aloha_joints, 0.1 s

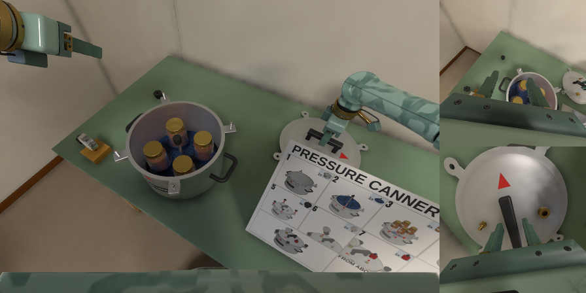R joints 66 43 -75 65 100 -90 -6, 540 -355 64, -1 0 -100, -82 58 1, 40. L joints 80 70 -58 128 88 -85 -111, 511 273 393, 71 -18 -68, -24 -97 0, 59. Torso joints 354. Base. Head 0 56. Camera 131 0 619, 56 0 -83, 0 -100 0
[1.394, 1.217, -1.019, 2.229, 1.538, -1.476, -1.942, 0.54, 1.149, 0.747, -1.316, 1.140, 1.739, -1.573, -0.110, 0.36, 0.354, 0.000, 0.000, 0.000, 0.000, 0.978]

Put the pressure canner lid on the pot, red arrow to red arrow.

[1.394, 1.217, -1.019, 2.229, 1.538, -1.476, -1.942, 0.54, 1.127, 0.729, -1.314, 1.106, 1.712, -1.535, -0.137, 0.36, 0.354, 0.000, 0.000, 0.000, 0.000, 0.979]
